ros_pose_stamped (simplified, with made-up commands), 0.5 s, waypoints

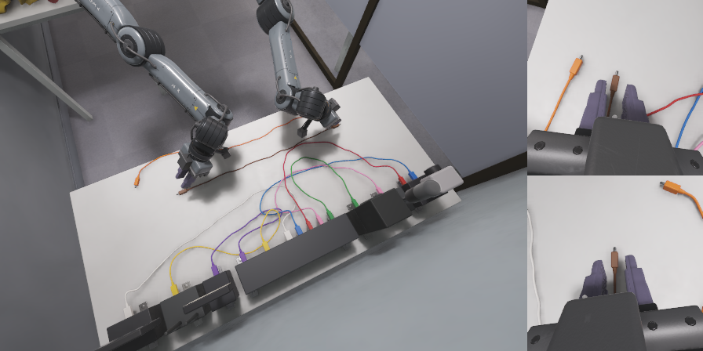R 663 -196 77, 10 -64 -76, -99 -16 0, 26. L 662 349 76, -4 64 -77, 100 7 0, 23. Base. Camera 984 -82 794, -30 16 -94, 42 91 2
right_pose: {position: {x: 0.6631, y: -0.1960, z: 0.0770}, orientation: {x: 0.716, y: -0.607, z: 0.261, w: 0.224}}
right_gripper: {position: 0.0258}
left_pose: {position: {x: 0.6618, y: 0.3491, z: 0.0760}, orientation: {x: -0.642, y: -0.686, z: -0.235, w: 0.248}}
left_gripper: {position: 0.0227}
base: {forward: 0.0000, left: 0.0000, turn_left: 0.000}

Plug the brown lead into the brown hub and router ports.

right_pose: {position: {x: 0.6649, y: -0.1932, z: 0.0778}, orientation: {x: 0.716, y: -0.608, z: 0.261, w: 0.224}}
right_gripper: {position: 0.0261}
left_pose: {position: {x: 0.6638, y: 0.3517, z: 0.0776}, orientation: {x: -0.646, y: -0.682, z: -0.238, w: 0.246}}
